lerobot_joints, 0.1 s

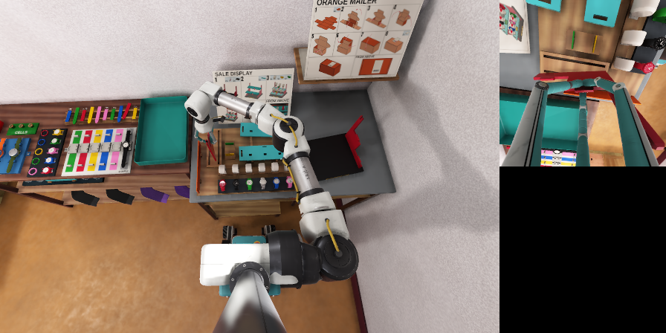R joints 83 -5 -94 52 -94 83 77, 560 183 152, 0 0 -100, -95 32 0, 2, tips 0 -6 198, 5 1 199, -11 6 199. Torso joints 454. Base. Camera 37 -2 1153, 36 -1 -93, -2 -100 0
{"j1.pos": 82.9, "j2.pos": -5.4, "j3.pos": -94.4, "j4.pos": 52.1, "j5.pos": -93.8, "j6.pos": 82.6, "j7.pos": 76.6, "grip.pos": 1, "thumb_x.pos": 0.0, "thumb_y.pos": -5.8, "thumb_z.pos": 198.0, "index_x.pos": 4.5, "index_y.pos": 1.5, "index_z.pos": 198.9, "middle_x.pos": -10.5, "middle_y.pos": 6.5, "middle_z.pos": 199.2, "t1.pos": 454.3, "forward.pos": 0.0, "left.pos": 0.0, "turn_left.pos": 0.0}

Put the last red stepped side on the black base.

{"j1.pos": 84.1, "j2.pos": -0.1, "j3.pos": -94.1, "j4.pos": 57.7, "j5.pos": -92.9, "j6.pos": 83.5, "j7.pos": 62.2, "grip.pos": 3, "thumb_x.pos": 0.0, "thumb_y.pos": 4.9, "thumb_z.pos": 193.6, "index_x.pos": -10.5, "index_y.pos": -5.6, "index_z.pos": 191.9, "middle_x.pos": 7.5, "middle_y.pos": -5.4, "middle_z.pos": 191.2, "t1.pos": 454.3, "forward.pos": 0.0, "left.pos": -0.2, "turn_left.pos": 0.0}
